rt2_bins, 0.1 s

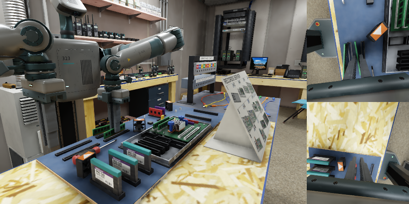R 508 -306 108, 0 0 -100, -100 -5 0, 13. L 431 -33 36, 0 0 -100, 99 14 0, 13. Camera 993 -475 325, -61 75 -24, 78 63 0

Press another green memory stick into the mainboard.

0 128 128 128 128 128 128 228 128 128 128 128 128 128 255
